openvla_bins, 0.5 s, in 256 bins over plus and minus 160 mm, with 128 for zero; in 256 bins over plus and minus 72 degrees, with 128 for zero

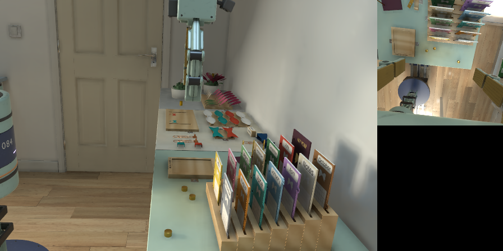R 5 -79 776, -5 95 30, 3 30 -95, 176. Base. Camera 466, 6 -95 -30

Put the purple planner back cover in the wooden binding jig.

143 133 154 128 125 128 197 128 128 128
